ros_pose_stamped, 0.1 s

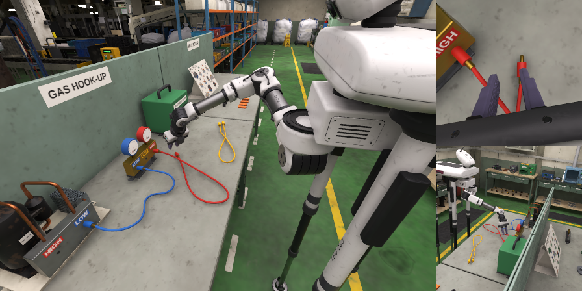R 781 -276 87, 41 -27 -87, -55 -83 0, 30. Base. Camera 346 481 637, 21 -81 -55, -97 -25 -2
pose: {position: {x: 0.7810, y: -0.2764, z: 0.0874}, orientation: {x: 0.925, y: -0.280, z: 0.245, w: 0.073}}
gripper: {position: 0.0296}
base: {forward: 0.0000, left: 0.0000, turn_left: 0.000}

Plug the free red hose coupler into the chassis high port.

pose: {position: {x: 0.7731, y: -0.2852, z: 0.0764}, orientation: {x: 0.897, y: -0.360, z: 0.238, w: 0.095}}
base: {forward: -0.0001, left: 0.0000, turn_left: 0.000}
